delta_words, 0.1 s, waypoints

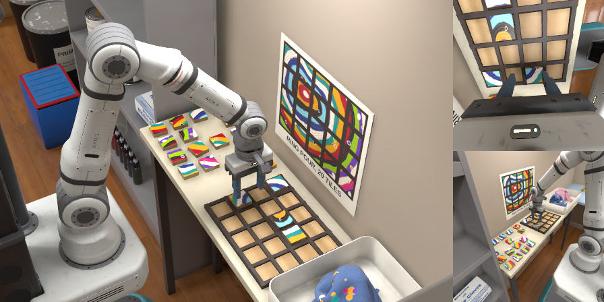R 52 1191 1157, 1 100 -1, -88 1 -48, 56. Camera 2057, 0 68 74, 100 0 0

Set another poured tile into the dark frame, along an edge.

R left 71 away 54 tipaway 0
